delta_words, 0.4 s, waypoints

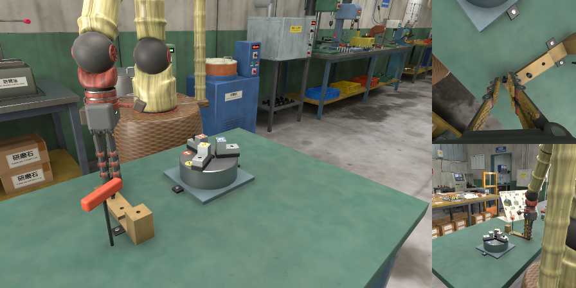R -245 344 585, 1 100 -3, 13 -3 -99, 21. Camera 388, 1 41 91, 100 -2 0

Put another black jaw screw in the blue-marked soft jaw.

R right 0 tipaway 0 close 20
